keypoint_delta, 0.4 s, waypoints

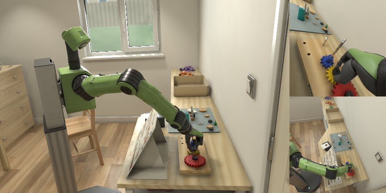R 206 669 1100, 0 100 2, 88 -1 48, 10, tips 12 30 124, 18 65 125, 6 45 70, -10 42 62. Base. Camera 737, -2 32 95, 100 6 0

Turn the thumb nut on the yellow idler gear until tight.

R500500500494501496506501503t504495500i496505500m500500499r500500500
